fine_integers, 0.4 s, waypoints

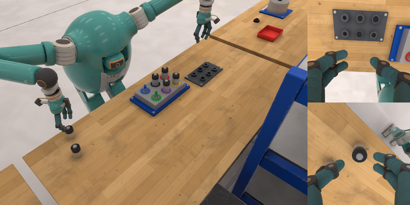R 321 -411 960, 0 0 -100, -73 68 0, 52, tips 0 -35 145, 12 34 147, -12 34 147. L 419 374 1071, -1 0 -100, 3 -100 0, 40, tips 0 29 145, 12 -28 147, -12 -27 146. Base. Camera 1052 -603 1700, -52 50 -70, 71 71 -2
32109,-41053,95982,12473,-28824,-45,5154,0,-3458,14508,1151,3394,14679,-1151,3418,14675,41897,37415,107108,-31372,-433,97,3965,0,2922,14520,1151,-2794,14650,-1152,-2713,14615,0,0,0

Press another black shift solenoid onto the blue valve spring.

32278,-40863,93087,12470,-28825,-42,4067,0,-2886,14533,1152,2894,14679,-1152,2822,14678,41893,37438,107119,-31373,-431,96,3994,0,2894,14475,1152,-2827,14657,-1152,-2746,14622,-8,18,0
